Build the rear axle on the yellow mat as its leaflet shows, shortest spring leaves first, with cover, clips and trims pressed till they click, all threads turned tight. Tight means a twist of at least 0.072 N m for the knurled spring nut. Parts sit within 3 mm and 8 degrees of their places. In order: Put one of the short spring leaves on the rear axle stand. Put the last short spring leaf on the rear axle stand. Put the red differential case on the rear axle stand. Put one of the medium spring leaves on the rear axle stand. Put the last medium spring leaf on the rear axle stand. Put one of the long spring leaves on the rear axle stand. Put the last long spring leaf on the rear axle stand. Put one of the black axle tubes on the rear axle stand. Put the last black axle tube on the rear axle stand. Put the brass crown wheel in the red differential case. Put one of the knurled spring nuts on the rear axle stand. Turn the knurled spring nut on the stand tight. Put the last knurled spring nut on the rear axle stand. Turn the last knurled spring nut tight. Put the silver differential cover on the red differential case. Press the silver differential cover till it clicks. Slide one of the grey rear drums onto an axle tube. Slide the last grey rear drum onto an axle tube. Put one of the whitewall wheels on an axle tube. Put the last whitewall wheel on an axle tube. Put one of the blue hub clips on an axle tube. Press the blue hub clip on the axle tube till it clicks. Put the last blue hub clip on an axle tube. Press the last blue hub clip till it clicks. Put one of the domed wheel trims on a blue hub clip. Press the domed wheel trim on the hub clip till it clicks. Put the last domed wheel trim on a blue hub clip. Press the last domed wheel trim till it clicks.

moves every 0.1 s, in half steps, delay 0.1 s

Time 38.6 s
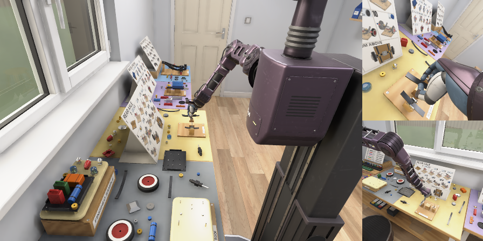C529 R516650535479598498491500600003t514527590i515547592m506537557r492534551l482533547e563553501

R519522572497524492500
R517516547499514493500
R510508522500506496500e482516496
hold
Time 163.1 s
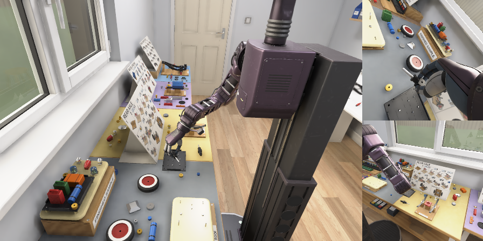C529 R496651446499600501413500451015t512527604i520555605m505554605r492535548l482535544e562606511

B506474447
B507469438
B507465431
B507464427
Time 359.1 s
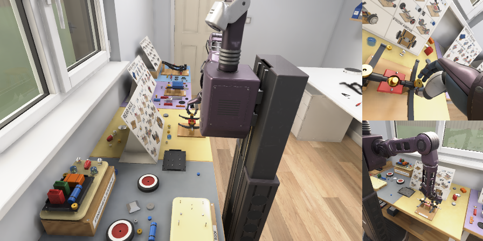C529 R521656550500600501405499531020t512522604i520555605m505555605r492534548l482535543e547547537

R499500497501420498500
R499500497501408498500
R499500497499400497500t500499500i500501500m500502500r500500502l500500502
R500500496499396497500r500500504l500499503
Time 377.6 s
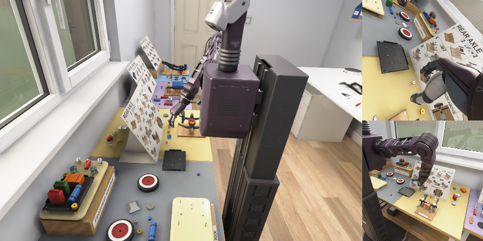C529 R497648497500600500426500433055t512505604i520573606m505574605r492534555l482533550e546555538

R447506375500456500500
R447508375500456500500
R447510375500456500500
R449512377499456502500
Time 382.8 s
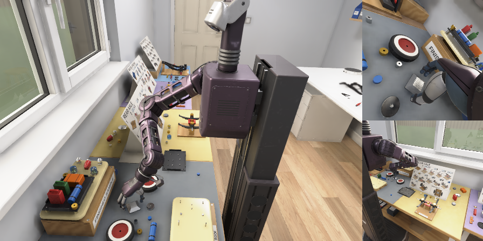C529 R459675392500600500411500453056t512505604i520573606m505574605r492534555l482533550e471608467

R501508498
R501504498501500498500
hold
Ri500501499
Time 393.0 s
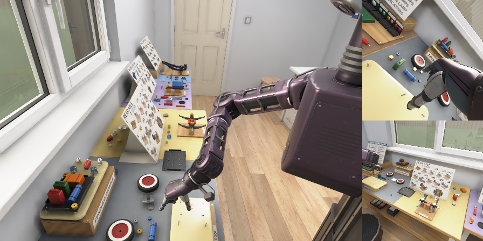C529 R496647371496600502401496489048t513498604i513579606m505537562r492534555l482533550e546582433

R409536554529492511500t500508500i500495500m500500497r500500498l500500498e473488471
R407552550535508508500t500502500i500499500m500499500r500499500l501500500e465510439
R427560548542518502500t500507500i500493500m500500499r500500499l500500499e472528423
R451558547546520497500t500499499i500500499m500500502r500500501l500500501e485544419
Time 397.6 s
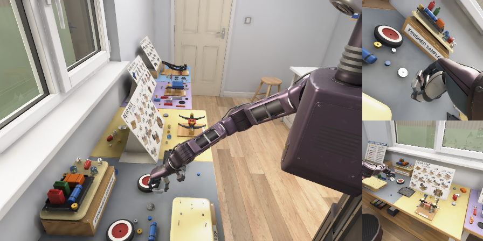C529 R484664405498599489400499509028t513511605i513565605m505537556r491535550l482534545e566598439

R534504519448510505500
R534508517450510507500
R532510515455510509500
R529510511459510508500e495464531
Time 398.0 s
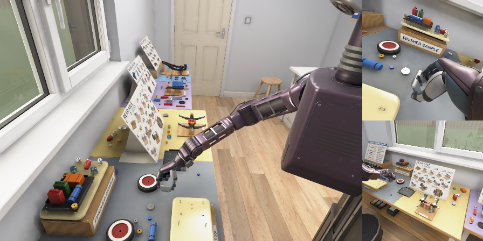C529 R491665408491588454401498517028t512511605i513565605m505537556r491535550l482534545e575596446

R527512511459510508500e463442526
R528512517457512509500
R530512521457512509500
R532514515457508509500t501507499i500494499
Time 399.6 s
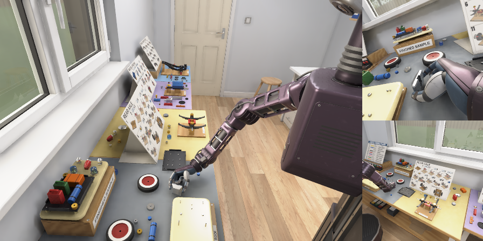C529 R501673412475553419404500529027t513511604i512566605m505537556r491535550l482534545e569596443

R500504502512500497500
R503502506517500494500
R503502506521500494500
R502502504521500494500
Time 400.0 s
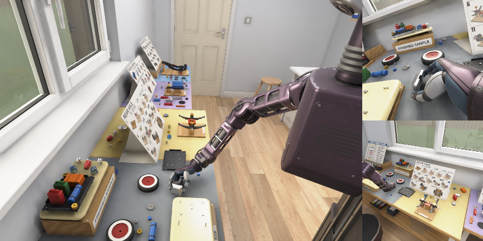C529 R501674413477560424404500529027t514511604i512566605m505537556r491535550l482534545e570594445

R502504502519500494500
R502504504519500494500
R502506502520500496500
R500506502520500496500
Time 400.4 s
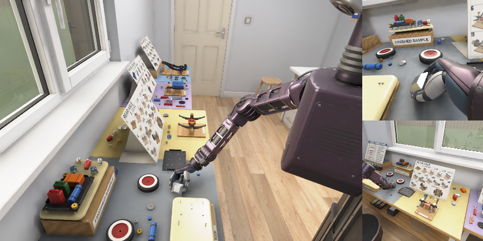C529 R501675415480572433404500529027t514511604i512566605m505537556r491535550l482534545e573593447

R500504500519500494500t498506500i501494500
R500502498519500494500t499504500i500497500
R500502498519500494500t500503500i500497500
R500502500518500496500t501504500i500497500m500500501l500500501
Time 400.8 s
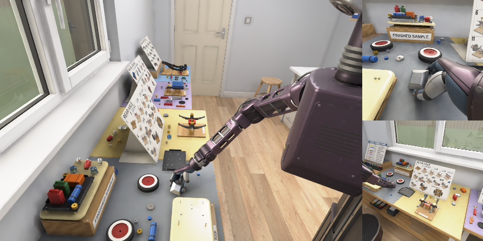C529 R502676415483581444404500529019t513516604i513560605m505537556r491535550l482534545e581599446

Ri500497500r500500501
R500502502504500500500t499505499
Ri500497500
R500502500i500497500
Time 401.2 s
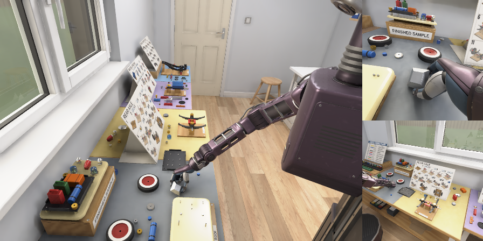C529 R502677416485585449404500528016t514518604i513558605m505537557r491535551l482534546e584602445

Rt499502500i500499500
Rt500500501i500501500
Rt501497500i500503500
Rt500495500i500505500
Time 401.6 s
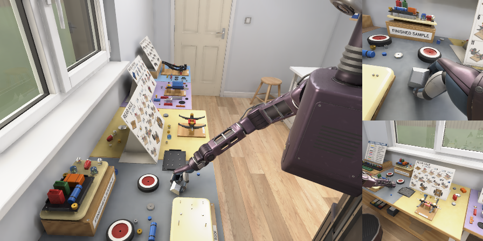C529 R502677416485585449404500529016t514519605i513558605m505537557r491535551l482534546e584602445

Rt500490500i500510500m500500501r500500501
Rt498484500i499518500m500500503r500500502l500500501
Rt497483499i499519500m500500504
Rt497486499i499516499r500500502l500500501
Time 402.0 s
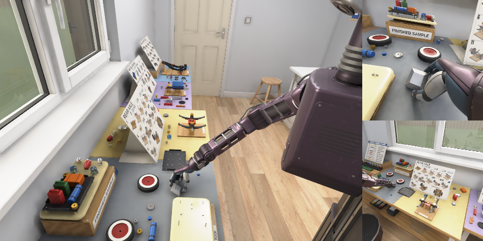C529 R502677416485585449404500529033t514507605i513570605m505536559r491534552l481534547e584602445

Rt498491499i500510499m500500502r500500502l500500501
Rt498497500i500503500m500500502r500499503l501499503
Rt499506501i500493502m500500501r500499502l501499502
Rt499510501i500488502m500500498r500500499l501499500
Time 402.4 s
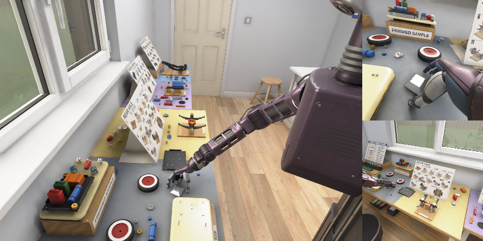C529 R502677416485585449404500529049t513498604i513582604m505536562r491534555l482533549e584602445

Rt499510501i500489501l500500498
Ri500492500m500500497r500500497
R502494500m500500497l501500498
R503474506t499504500i500496500r500500498l501501498
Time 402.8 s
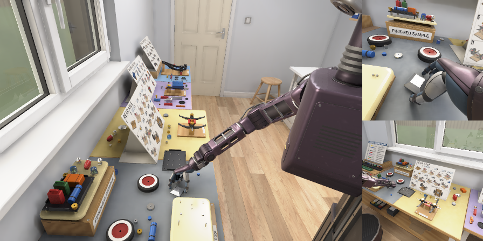C529 R502676416485585449404500529036t514505605i513571606m505537559r491534553l482533548e584602445

R503454512t500498500i500504500m500500502r500500502l500500502
R503446514m500500505r500501503l500499504
R503456510
R500476504t500498499r500500502l500500501
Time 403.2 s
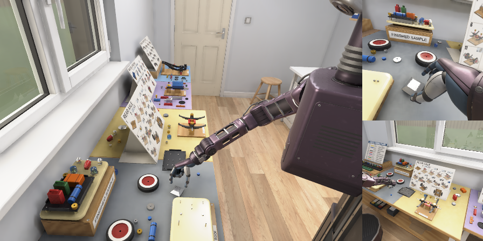C529 R503668419485585450404500529037t513505605i513574606m505536561r492534554l482533549e589598449

R500492500
hold
hold
Ri500501500
Rt500498501i501504500m500501506
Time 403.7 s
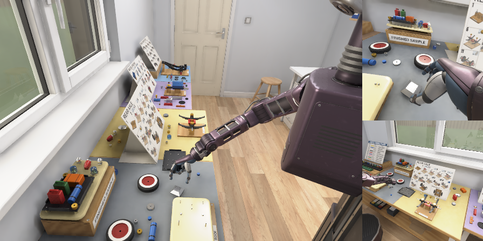C529 R503666419485585449404500529039t513504604i513574606m505537563r492534556l482533550e589597450

Rt500494501i503508500m499506523
Rt500489500i505512499m499527538
Rt500489498i505508499m500548534
Rt500492498i504504499m501547519
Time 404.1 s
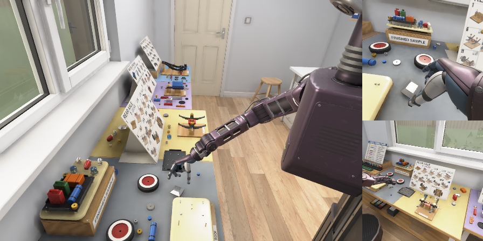C529 R503666419485585449404500529067t513494604i517586605m504560601r492534556l482533550e589597450

Ri503503499
hold
hold
R499492494509502493500t500503501i500498501m500498500
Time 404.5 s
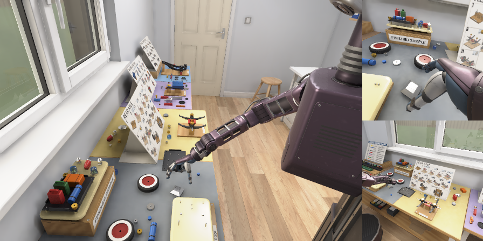C529 R503666419485585449404500529081t513490603i520589604m505589605r492534556l482533550e589597450

R499486492521504486500t500515501i500485501m500489500
R499484488536508480500m500489500
R497488488546512477500t500508501m500489500
R499492492548514479500t500504500m500495500
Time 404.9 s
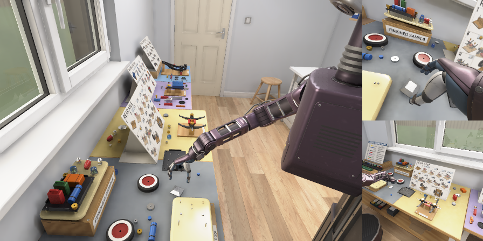C529 R503664418495595470406505534060t513503605i520574605m505578606r492534556l482533550e588602446

R502496496547514485500m500499500
R504498500539512492500t500507500i500498500m500500499r500500499
R506498499528510499500t499500500i500499500
R504500500514504501500t500499500i499500500m500497500
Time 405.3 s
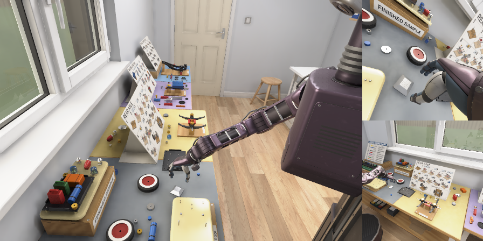C529 R504663419500600498410501544054t513507605i520573605m505576605r492534555l482533550e585606441

R502500498i500501500
R500500498502500500500r500500501
hold
hold
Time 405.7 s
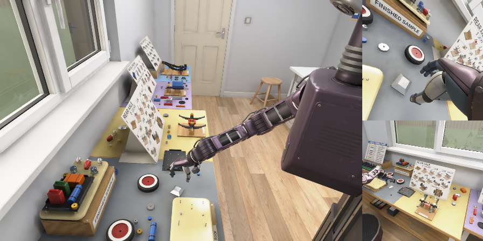C529 R504663419499600500410500545056t513505605i520573605m505573605r492534556l482533550e585606440

R494520483
R487538469500498498500
R487546471
R492546479
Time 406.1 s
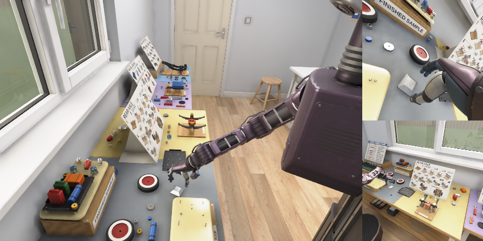C529 R502670415501600500410501544056t513505605i520573605m505573605r492534556l482533550e582609435

R497542488
R499536494
R500522498
hold
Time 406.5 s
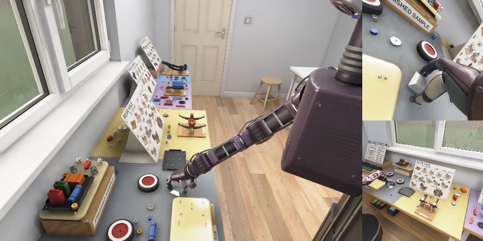C529 R501676414500600500410500544056t513505605i520573605m505573605r492534556l482533550e581611432

hold
Rm501501501
hold
R500502498m501502501
hold
R500500498t500504500i500495500m500496500
Rm500495500
Rt500504500i500495500
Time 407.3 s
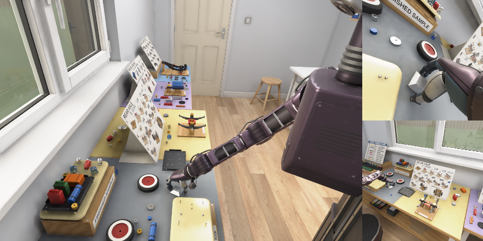C529 R501676414500600500410500544051t513507605i520570605m505571605r492534556l482533550e581611431

Rt500504500i500495500m500495500
Rt500504500i500495500m500495500
Rt500504500i500495500m500495500
Rt500499500i499500500m500495500
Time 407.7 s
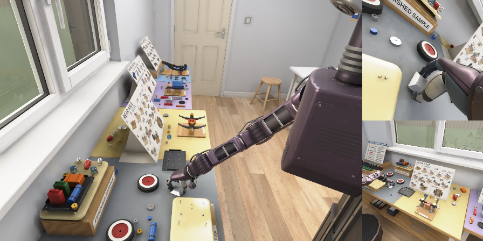C529 R501676414500600500410500544044t513510605i520566605m505566605r492534556l482533550e581611432

R500502498t500502500i500499500m500499500r500500499
Rt500508499i499497499m500498499r500500498l501500499
Rt500509499r500500497l501500498
Rt500509499i500496500m500497500
Rm500496500r500500498l500500498
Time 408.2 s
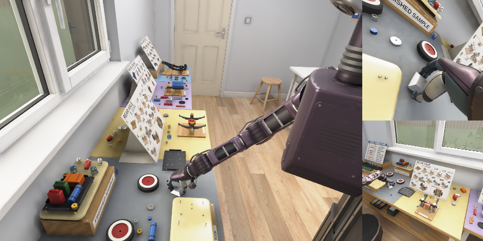C529 R501676414500600500410500544042t513511604i520566605m505566605r492534553l482533548e581611432

Ri500495500r500500498l500500498
Rr500500498
hold
R500500498r500500498l500501498
R500496498
R500490498
R500482498
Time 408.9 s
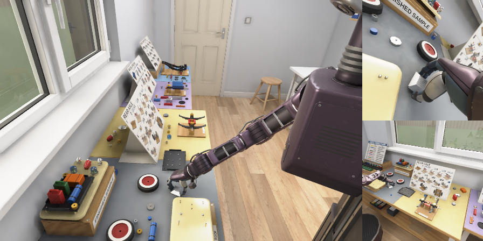C529 R501676414500600500410500544042t513511604i520565605m505566605r492534550l482534545e581611432

R500476498r500501499l500501499
R500472498
R498468498
R498466498
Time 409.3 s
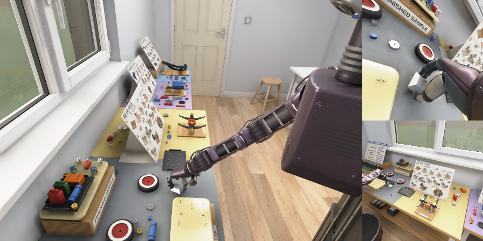C529 R501671414500600500410500544042t513511604i520565605m505566605r492534549l482535544e582610434

R500466498r500501499
R500478498
R500490498
R500498498
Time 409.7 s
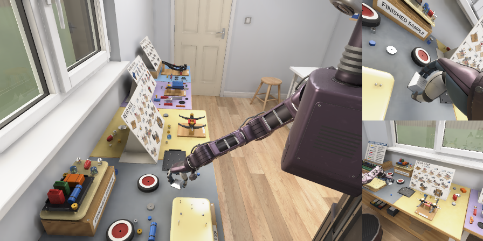C529 R501665414500600500410500544042t513511604i520565605m505566605r492535548l482535544e582609435

hold
R502496498
R508480501496498498500
R517462506490496499500
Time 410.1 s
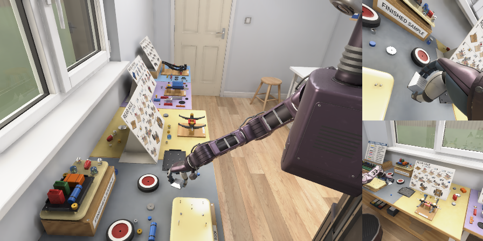C529 R502664414501600498410501543042t513511604i520565605m505566605r492535548l482535544e583608436

R530444513482492500500e534466551
R542438518476488501500e549456561
R544448514472488501500e552458555
R539464506472490501500
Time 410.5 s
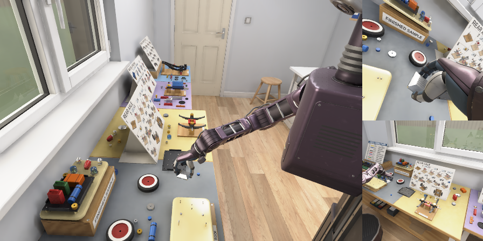C529 R510652417501599483407507536042t513511604i520565605m505566605r492535548l482535544e592601447

R528480495476492501500
R515490490482492500500
R507496491t502508500
R502500496496498500500
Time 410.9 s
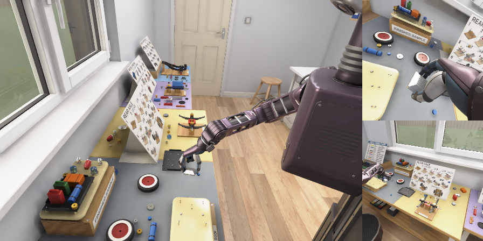C529 R514649415502595470405511530042t513511604i520565605m505566605r492535548l482535544e596597451

hold
hold
hold
B503497500
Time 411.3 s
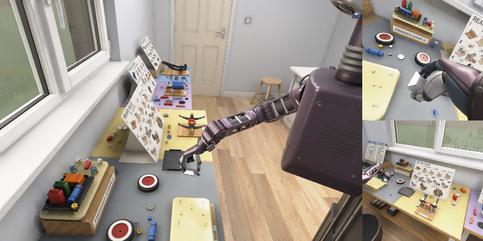C529 R514650415501595470405511530042t514511605i520565605m505566605r492535548l482535544e597597451

B509491500
Rt500508499 B516484500
B522478500
B528472500
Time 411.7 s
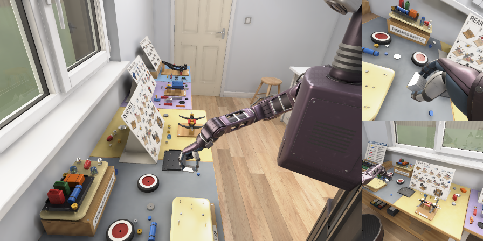C529 R512649423501595470405511530042t514511605i520565605m505566605r492535548l482535544e595597459

B533467500
B538462501
B541458501
B544455500
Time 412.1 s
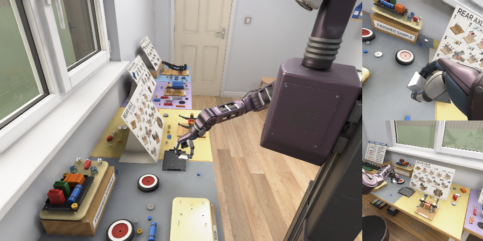C529 R506650445501595470405511530042t514511605i520565605m505566605r492535548l482535544e589597481

B547452500
B548452500
B549451501
B549450501
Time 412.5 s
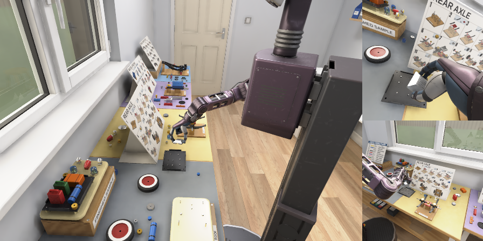C529 R499650474501595470405511530042t514511605i520565605m505566605r492535548l482535544e582597510

Rt499508499i500496500 B547452500
B545454500
B543457500
B540460501
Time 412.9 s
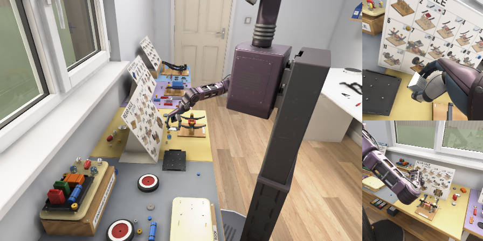C529 R493650502501595469405511530042t512511605i520565606m505566605r492535548l482535544e575598538

B535465500
B530469500
B525475500
B519481501
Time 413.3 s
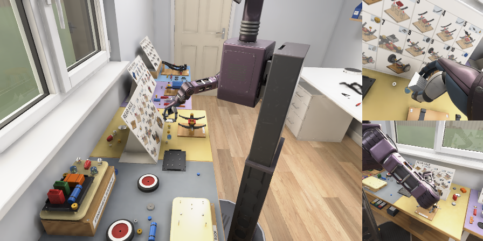C529 R488650521501595469405511529042t512511604i520565606m505566605r492535548l482535544e570598556

B512488500
B506494500
hold
hold
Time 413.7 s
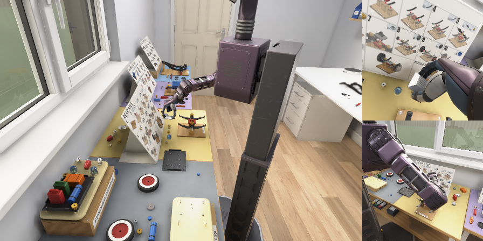C529 R487650525501595470405511529042t512511604i520565606m505566605r492535548l482535544e569598561

Rt502508499
hold
hold
hold
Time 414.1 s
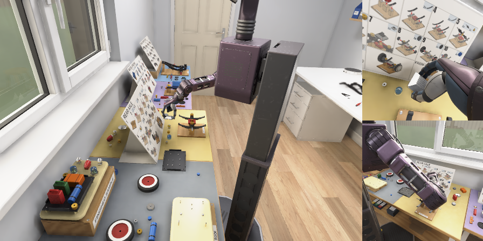C529 R487650525501595470405511529042t513511604i520566606m505566605r492535548l482535544e569597561

hold
R507502505506490501500
R513504513513480505500
R530502519515476507500
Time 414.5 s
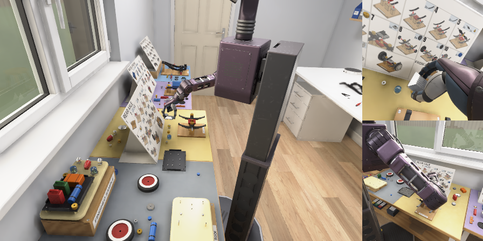C529 R488650526502596474403508523042t514511604i520566606m505566605r492535548l482535544e571596562

R548498521517476506500
R573496525517478506500
R593498525519478508500
R601506520521484506500
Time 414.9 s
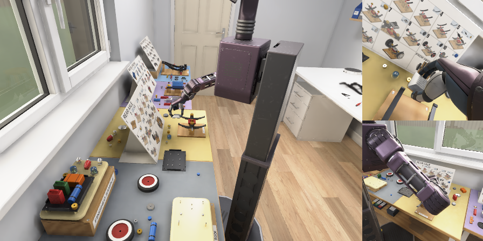C529 R502650532500599487400501507042t514511604i520566606m505566605r492535548l482535544e584589566

R592512513518490502500t499508499
R571516507514494499500
R549516503512498499500
R524510500
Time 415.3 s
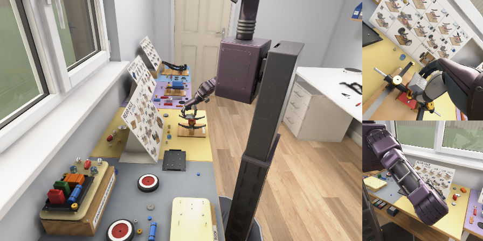C529 R518653535499600498400499502042t513511604i520565606m505566605r492535548l482535544e596584566

R508502499
hold
hold
R500500498
R502502500t501508500m499496498
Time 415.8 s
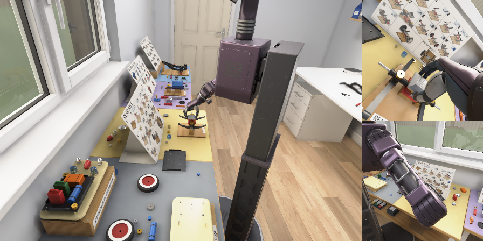C529 R519653535499600499400500502042t512511604i520565606m505566605r492535548l482535544e597584566

R506506503498500502500
R504508504
R502510500
R500512498
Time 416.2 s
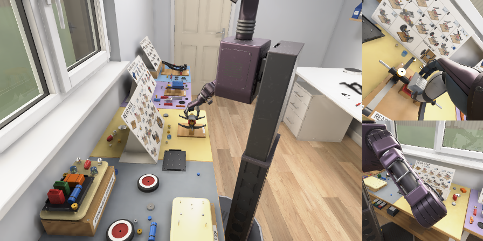C529 R520655536498600498400498502042t513511605i520565606m504565604r492535548l482535544e598584566

R498512498
R498510498
R500510498
R500508498
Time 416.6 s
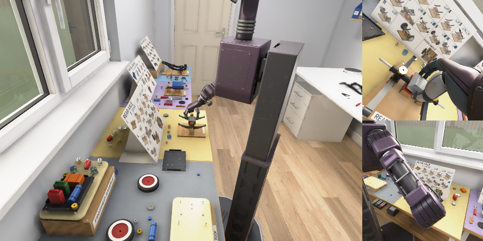C529 R520657536498600498400499502042t513511605i520565606m504565604r492535548l482535544e598585565

R500504498
R498502498
hold
hold
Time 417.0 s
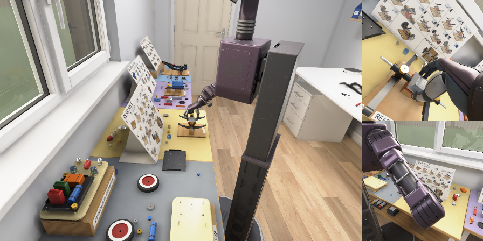C529 R520658536498600498400499502042t513510605i520565606m504565604r492535548l482535544e598586565

hold
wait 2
R498498500
hold
Rm501497500
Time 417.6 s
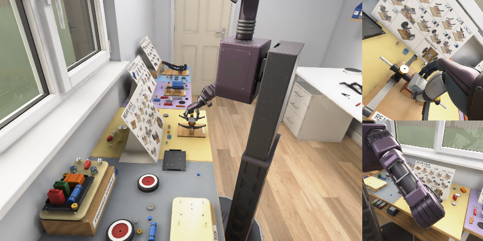C529 R520658536499600498400499502042t513510605i520565606m504565604r492535548l482535544e598586565

hold
hold
Rt500506500i500497500m500498500
Rt500501500i500499500m499500500
